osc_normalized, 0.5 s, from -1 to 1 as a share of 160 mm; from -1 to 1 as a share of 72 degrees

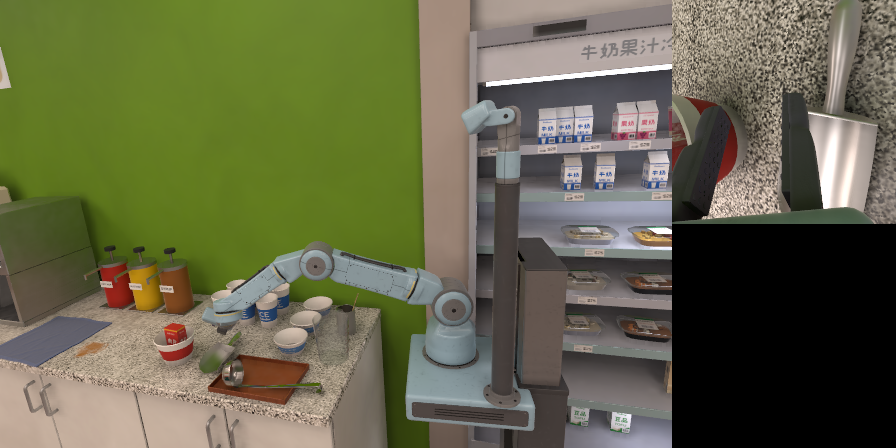R 815 -11 99, 47 -59 -66, -88 -20 -44, 34. Base. Camera 100 1150 777, 23 -94 -25, -97 -22 -8

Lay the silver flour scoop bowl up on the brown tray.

[-0.094, -0.029, -0.147, 0.116, 0.037, -0.145, 0.05, 0.000, 0.000, 0.000]
